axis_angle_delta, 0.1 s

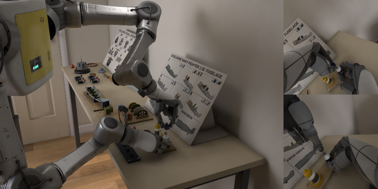R 546 48 29, 52 70 -50, 80 -60 0, 8, tips 16 33 134, 18 67 135, 7 48 68, -11 46 60. L 552 56 98, 0 1 -100, -96 -28 0, 4, tips 16 -37 134, 17 -66 135, 7 -49 68, -11 -46 60. Base. Camera 561 -901 597, -10 92 -37, 100 10 -2

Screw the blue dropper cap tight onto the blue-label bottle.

right position: 0.0 -0.1 -0.2; rotation: -0.90 0.29 -0.32 0.2; gripper: 0.0; thumb: 0.1 2.1 -0.7; index: 0.3 -2.0 -0.8; middle: 0.0 0.0 0.0; ring: 0.0 -0.1 0.1
left position: 0.0 0.0 0.0; gripper: 0.0; thumb: 0.0 -0.9 -0.3; index: 0.1 0.8 -0.2; middle: 0.0 0.0 0.0; ring: 0.0 0.0 0.0
base: 0.0 0.0 0.0
